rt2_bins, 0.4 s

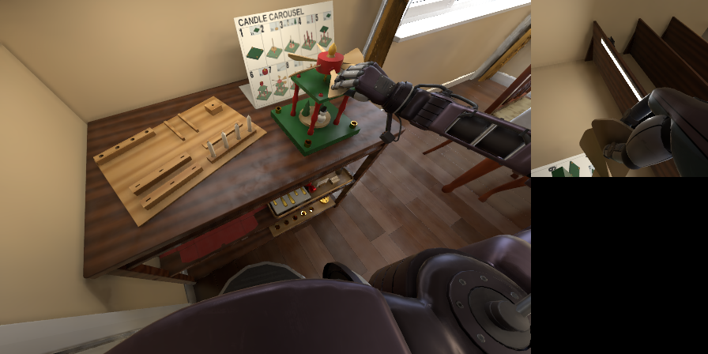R 500 -285 230, 82 39 -42, 6 67 74, 0, tips 13 32 105, 18 45 106, 4 43 105, -11 40 102, -23 40 91. Base. Camera 119 -18 483, 53 -12 -84, -22 -98 0

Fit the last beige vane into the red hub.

0 137 127 130 125 132 126 255 128 128 128 128 128 128 128 128 128 128 128 128 128 128 128 128 128 128
